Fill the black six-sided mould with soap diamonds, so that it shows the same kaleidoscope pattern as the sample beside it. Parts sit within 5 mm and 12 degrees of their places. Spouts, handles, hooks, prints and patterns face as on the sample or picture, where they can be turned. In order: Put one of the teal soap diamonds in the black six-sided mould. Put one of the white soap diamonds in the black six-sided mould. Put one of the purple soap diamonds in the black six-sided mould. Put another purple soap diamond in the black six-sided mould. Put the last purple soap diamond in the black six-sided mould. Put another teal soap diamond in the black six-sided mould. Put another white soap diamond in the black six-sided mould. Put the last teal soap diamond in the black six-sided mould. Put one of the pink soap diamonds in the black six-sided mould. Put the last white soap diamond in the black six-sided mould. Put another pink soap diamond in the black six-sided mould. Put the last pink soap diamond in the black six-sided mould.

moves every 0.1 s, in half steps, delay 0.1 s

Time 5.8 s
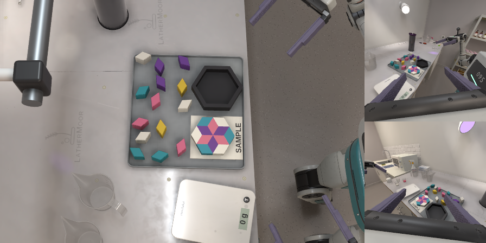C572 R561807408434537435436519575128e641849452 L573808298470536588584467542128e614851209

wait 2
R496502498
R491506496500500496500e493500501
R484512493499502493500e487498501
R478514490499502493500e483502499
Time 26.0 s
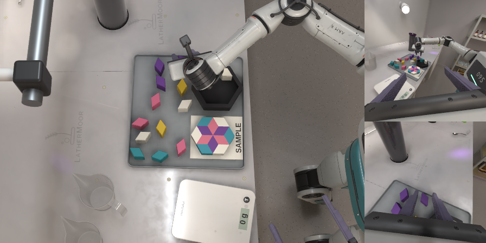C572 R506864424483579559596500527046e577801429 L573808298470536588584467542128e614851209

hold
R500504500
R500510500
R502516501
R502520501
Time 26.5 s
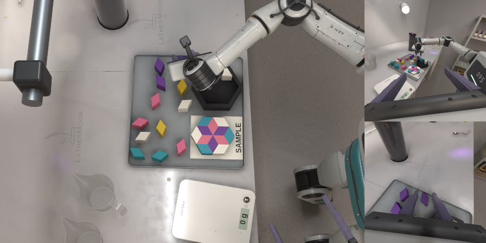C572 R506866424483579559596500527046e577802429 L573808298470536588584467542128e614851209

R500516500
R500510500
R500506500
hold
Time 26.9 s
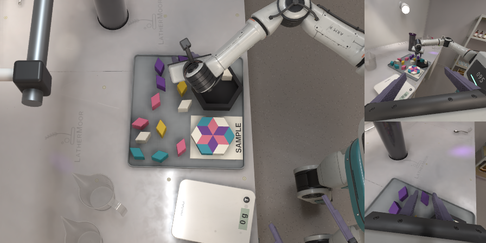C572 R506869424483579559596500527046e577803429 L573808298470536588584467542128e614851209

hold
R500500500500502500475
hold
hold
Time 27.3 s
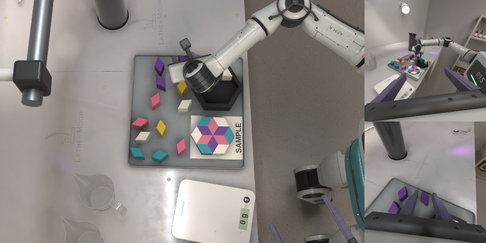C572 R506869425484579559597500526045e576803429 L573808298470536588584467542128e614851209

hold
hold
hold
R500496500500500500494
R500482500
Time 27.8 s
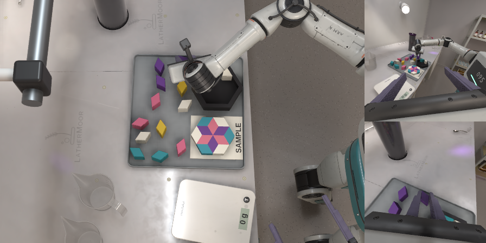C572 R506869425484579559597500526025e576803429 L573808298470536588584467542128e614851209

R501464498
R511438490498496499500
R525424478500490500500e518460515
R548446456500482500500
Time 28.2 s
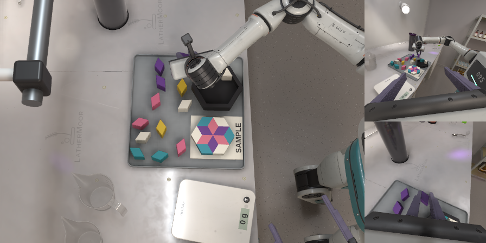C572 R509857422481579558595501530025e579797431 L572808298470536588584467542128e614851209

R567480438501476498500
R570500437501476498500
R561510447501480498500
R537514466498488499500
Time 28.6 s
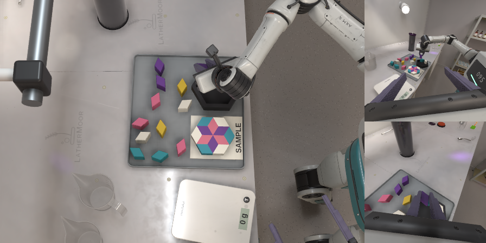C572 R523855409471579554588500547025e583795435 L573808298470536588584467542128e614851209

R513516486498496499500
R502512496
hold
R500502500
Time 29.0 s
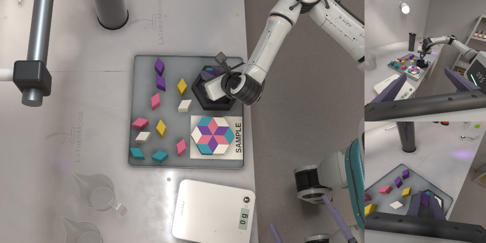C572 R525857407471579553588500548025e583796435 L573808298470536588584467542128e614851209

hold
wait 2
R500510500
R500522500
R500532500
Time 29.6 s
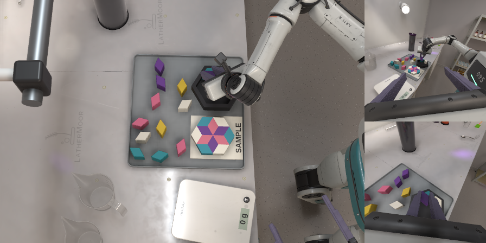C572 R525859407471579553588500548025e583797436 L573808297470536588584467542128e614851209

R501536498
R501532498
R500522500
R500516500
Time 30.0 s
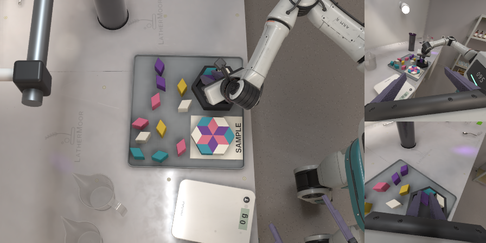C572 R525866407471579553588500548025e582800435 L573808298470536588584467542128e614851209

R500510500500500500510
R500504500500500500506
hold
hold
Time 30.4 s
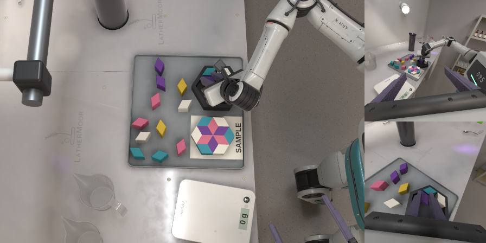C572 R525867407471579553588500548035e582801435 L573808297469536588584467542128e614851209

hold
hold
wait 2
R500484500500500500515
R493468501500498500500e503482499
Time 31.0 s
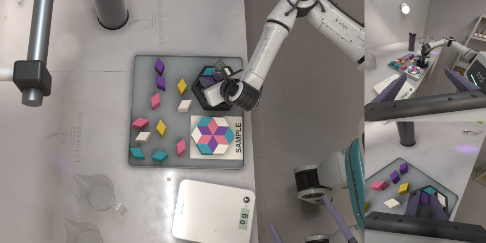C572 R525867407471579553588500548031e582800435 L573809298470536588584467542128e614851209

R466464511502494501500e503480499
R437468522502490501500e500484496
R414482529502486501500
R404494533502484501500
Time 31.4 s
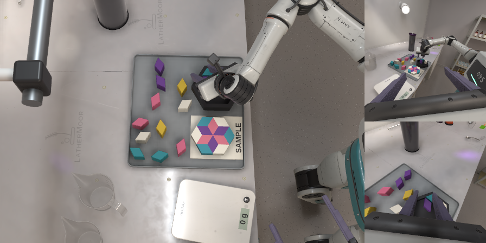C572 R515860411467579552585500553046e582797434 L573809298469536588584467542128e614851209

R401500534503484503500
R403504531503484503500
R413512529503486503500
R428518523503488503500
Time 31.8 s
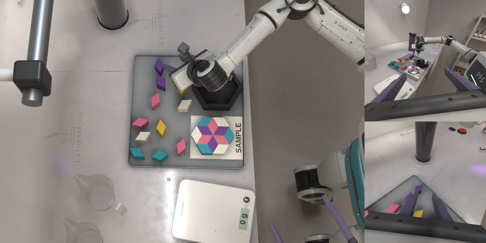C572 R494860418461578550578499562046e578799430 L573808298469536588584467543128e614851209

R459520512501492503500
R485516504
R497510501
hold
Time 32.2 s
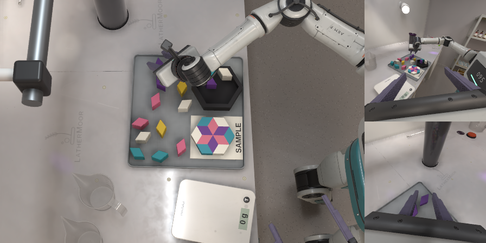C572 R486864420458577548576500566046e576801428 L573808298469536588584467542128e614851209

hold
hold
hold
R502506501
R502510501
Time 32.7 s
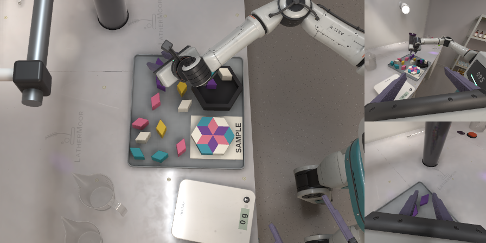C572 R486864420458577548575500566046e577802429 L573808298470536588584467542128e614851209

R500516500
R500520500
R500518500
R500510500
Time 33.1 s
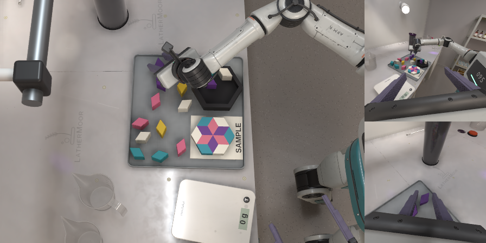C572 R486868420458577548576500566046e576803429 L573809298470536588584467542128e614851209

R500504500
hold
R500500500500500500475
hold
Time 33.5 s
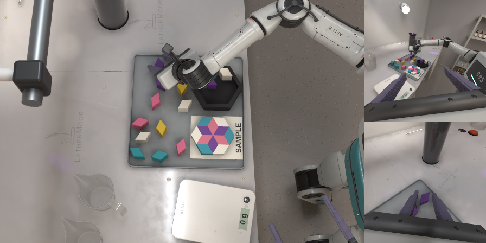C572 R486869420458577548575500566046e576804429 L573808298470536588584467542128e614851209

hold
hold
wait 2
R500498500500500500494
R500484500
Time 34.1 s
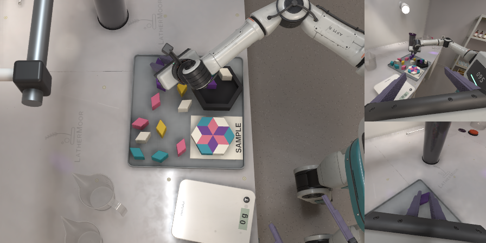C572 R486869420458577548575500566025e576803429 L573808298470536588584467542128e614851209

R501464498e501478498
R512438492500502500500
R529424485500504500500
R557446471500508500500
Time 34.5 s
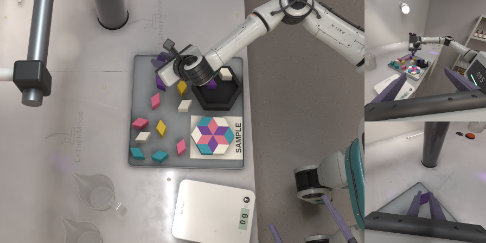C572 R489856419458577549576500565025e578797430 L573809297470536588584467542128e614851209

R582478456501512498500
R592496452501514498500
R595500451501514498500
R596502449501514498500e498492495
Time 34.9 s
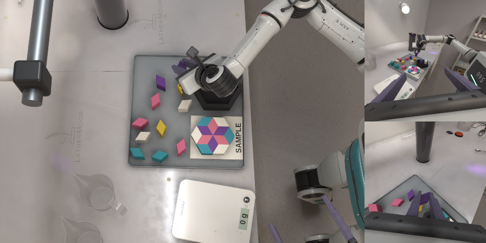C572 R509853409463576553582500558025e580795432 L573809298470536588584467542128e614851209

R594504448498514499500e497478488
R588508452498514499500e496460479
R578512458499512497500e495452472
R552514473e495464476
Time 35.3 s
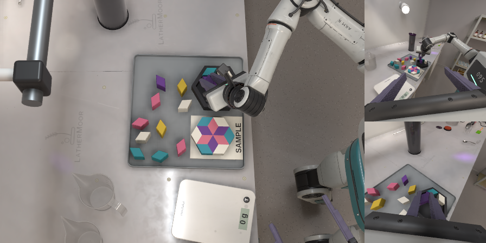C572 R528854398467577556587501550025e580788428 L573808298470536588584467542128e614851209

R523516488499504497500e496484485
R506512496e497496492
hold
R500502500
